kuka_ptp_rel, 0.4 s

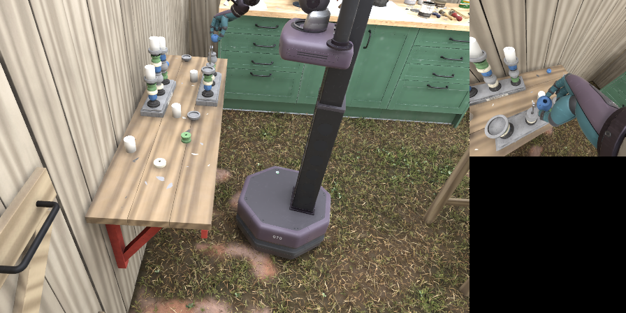R joints 1 38 -26 131 -41 -39 68, 468 -94 1068, 21 35 -91, 85 -52 -1, 19, tips 15 23 124, 15 69 125, 7 45 62, -10 43 56, -22 42 51. Torso joints 889. Base. Camera 32 1362 1625, 16 -75 -64, -97 -25 6

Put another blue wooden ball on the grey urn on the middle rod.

PTP_REL {A1 -3.77, A2 0.85, A3 1.11, A4 -0.96, A5 5.04, A6 1.84, A7 -0.65}
GRIP(4.0)
